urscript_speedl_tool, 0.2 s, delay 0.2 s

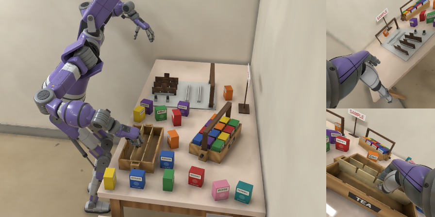R -126 1004 1301, 20 96 18, 98 -18 -11, 0, tips 16 41 123, 22 55 126, 3 54 124, -10 40 66. L -132 838 2211, 0 100 0, -93 0 36, 96, tips 15 12 123, 21 -106 124, 4 -106 125, -13 -107 122. Base. Camera 1064, 0 53 85, 100 0 0

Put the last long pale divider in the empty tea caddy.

speedl(in_tool([-0.004, -0.004, 0.022, 0.00, 0.00, 0.00]), a=5) # right
rq_move(255) # right
set_thumb([0.000, 0.000, 0.000]) # right
set_index([0.000, 0.000, 0.000]) # right
set_middle([0.000, 0.000, 0.000]) # right
set_ring([0.000, 0.000, 0.000]) # right
speedl(in_tool([0.000, 0.000, 0.000, 0.00, 0.00, 0.00]), a=5) # left
rq_move(0) # left
set_thumb([0.000, 0.000, 0.000]) # left
set_index([0.000, 0.000, 0.000]) # left
set_middle([0.000, 0.000, 0.000]) # left
set_ring([0.000, 0.000, 0.000]) # left
set_base([0.000, 0.000, 0.00])
